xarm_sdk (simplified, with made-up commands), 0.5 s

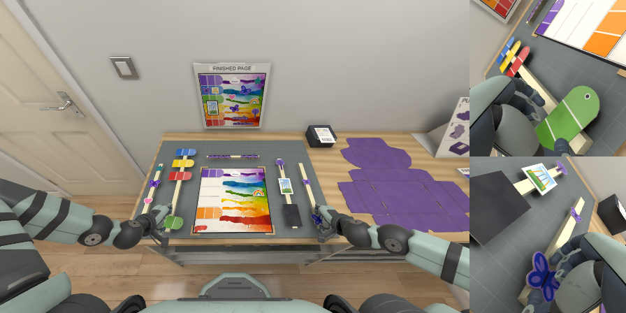R 360 -325 24, 0 0 -100, 100 0 0, 24, tips 14 14 91, 13 65 91, 5 36 62, -8 34 56. L 352 252 42, 0 -1 -100, -99 13 0, 30, tips 13 -10 91, 13 -69 91, 5 -37 62, -9 -34 55. Base. Head 0 50. Camera 129 0 684, 65 0 -76, 0 -100 0
right.set_servo_cartesian([360.2, -325.3, 23.8, 179.9, -0.2, 89.9])
right.set_gripper_position(249)
right.move_thumb(13.5, 14.3, 90.8)
right.move_index(13.3, 64.8, 91.2)
right.move_middle(5.4, 36.2, 62.2)
right.move_ring(-8.2, 34.1, 55.7)
left.set_servo_cartesian([352.3, 252.4, 42.1, -179.8, -0.5, -97.4])
left.set_gripper_position(321)
left.move_thumb(12.6, -9.8, 91.3)
left.move_index(13.0, -69.1, 91.4)
left.move_middle(5.3, -36.6, 62.0)
left.move_ring(-8.7, -34.1, 55.3)
base.move(0.0, 0.0, 0.0)
head.move(-0.1, 49.7)

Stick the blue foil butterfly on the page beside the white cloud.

right.set_servo_cartesian([359.3, -325.4, 22.1, 180.2, -0.1, 90.0])
right.set_gripper_position(40)
right.move_thumb(14.1, 22.0, 90.2)
right.move_index(14.0, 56.8, 91.2)
right.move_middle(5.4, 36.2, 62.3)
right.move_ring(-8.1, 34.1, 55.8)
left.set_servo_cartesian([352.4, 252.2, 41.5, -179.9, -0.5, -97.3])
left.set_gripper_position(325)
left.move_thumb(11.7, -9.1, 91.3)
left.move_index(13.0, -69.3, 91.5)
left.move_middle(5.3, -36.6, 62.1)
left.move_ring(-8.7, -34.1, 55.4)
base.move(0.2, -0.1, 0.0)
